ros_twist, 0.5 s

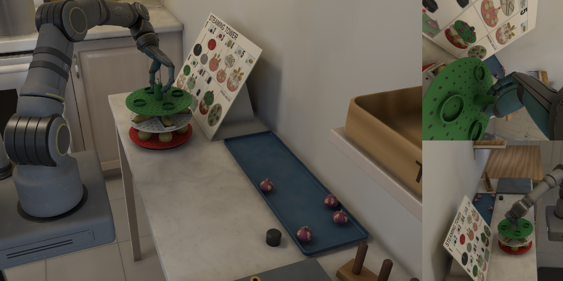R 374 270 156, -33 -39 -86, 77 -63 -1, 22, tips 13 21 105, 18 56 105, 3 56 106. Base. Camera 145 -779 639, 29 80 -53, 94 -34 1

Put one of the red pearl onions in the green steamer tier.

twist: {linear: {x: 0.093, y: -0.045, z: 0.098}, angular: {x: 0.06, y: -0.05, z: 0.02}}
gripper: {position: 0.047}
thumb: {thumb_x: 0.000, thumb_y: -0.022, thumb_z: -0.002}
index: {index_x: 0.000, index_y: 0.025, index_z: 0.000}
middle: {middle_x: 0.000, middle_y: 0.025, middle_z: -0.002}
cmd_vel: {linear: {x: 0.000, y: 0.000}, angular: {z: 0.000}}
